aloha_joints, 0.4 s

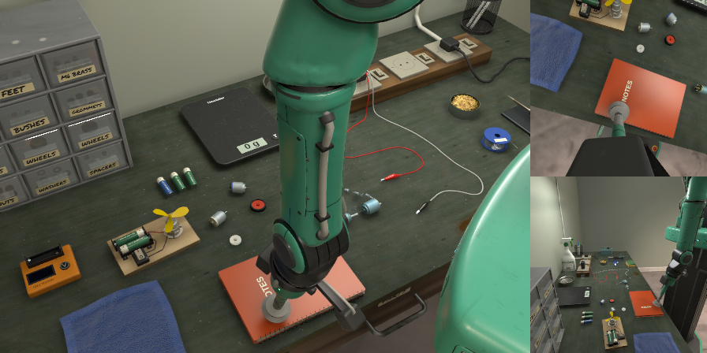R joints -32 34 45 103 52 -18 -18, 362 110 34, 26 -13 -96, -4 -99 12, 40. Torso joints 828. Camera 106 459 747, 44 -56 -71, -79 -61 -1
[-0.555, 0.602, 0.790, 1.792, 0.905, -0.315, -0.317, 1.00, 0.828]

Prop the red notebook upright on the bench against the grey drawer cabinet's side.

[-0.542, 0.637, 0.798, 1.753, 0.893, -0.318, -0.309, 0.00, 0.828]
